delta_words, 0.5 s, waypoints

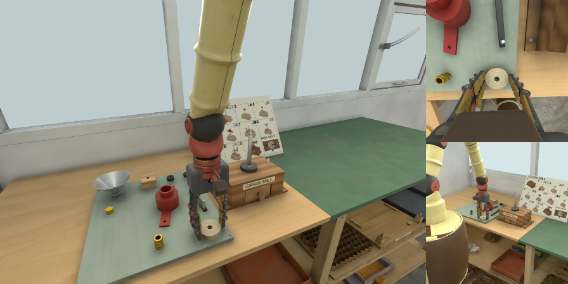R -17 402 403, 1 100 -1, 92 0 39, 57. Base. Camera 428, -1 38 92, 100 2 0

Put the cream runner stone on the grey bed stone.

R up 11 close 10
